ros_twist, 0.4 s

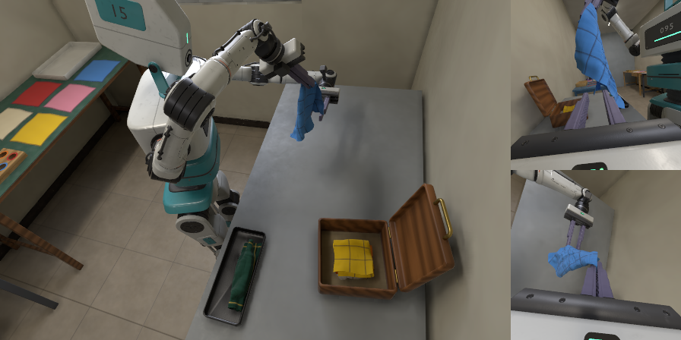R 491 1 460, 58 19 -80, 81 -26 53, 2. L 520 70 257, -37 -93 7, -93 37 0, 34. Base. Camera 380 -800 1052, -9 63 -77, 99 -3 -15

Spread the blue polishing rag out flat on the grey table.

right_twist: {linear: {x: 0.000, y: 0.000, z: 0.000}, angular: {x: 0.00, y: 0.00, z: 0.00}}
right_gripper: {position: 0.000}
left_twist: {linear: {x: -0.034, y: -0.082, z: 0.006}, angular: {x: 0.00, y: 0.00, z: 0.00}}
left_gripper: {position: 0.031}
cmd_vel: {linear: {x: 0.000, y: 0.000}, angular: {z: 0.000}}
